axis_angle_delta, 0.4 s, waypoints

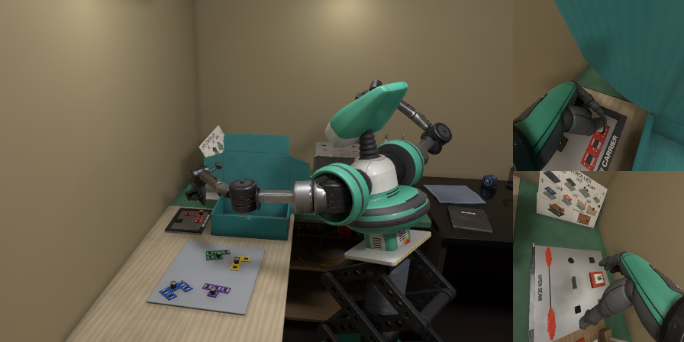R 401 -356 357, 0 0 -100, 100 0 0, 96, tips 15 -12 123, 21 106 124, 4 106 125, -13 107 122, -28 104 102. L 754 212 64, -3 -30 -95, -100 10 0, 0, tips 15 -39 125, 16 -56 126, 7 -43 74, -10 -40 66, -21 -39 60. Base. Camera -586 1263 828, 65 -68 -34, -72 -70 1

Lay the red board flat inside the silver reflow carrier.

right position: 0.0 0.0 0.0
left position: -0.7 1.7 -0.3; rotation: 0.06 0.01 1.00 0.5; gripper: 2.6; thumb: 0.0 2.1 0.0; index: -0.2 -1.9 0.0; middle: 0.0 0.0 0.0; ring: 0.0 -0.1 0.1; little: 0.0 0.0 0.0
base: 0.0 0.0 0.0
